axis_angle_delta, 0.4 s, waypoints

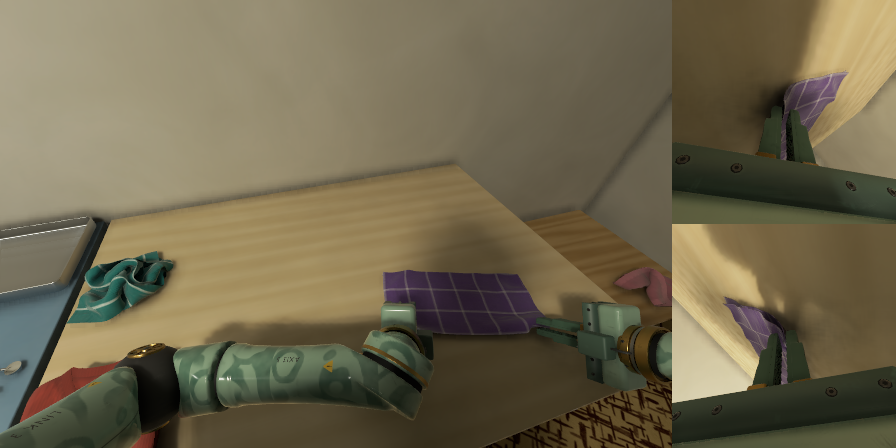R 450 -373 803, 64 31 -70, -74 2 -67, 8. L 451 -124 804, 64 -31 -70, 75 3 67, 7. Base. Head 0 42. Camera 192 -1 1281, 74 0 -67, 0 -100 0

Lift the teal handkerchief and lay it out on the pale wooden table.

right position: -2.3 -1.1 0.6; rotation: 0.05 1.00 0.00 0.2; gripper: 1.7
left position: -2.2 1.1 0.6; rotation: 0.73 -0.68 -0.04 0.2; gripper: 1.7
base: 0.0 0.0 0.0
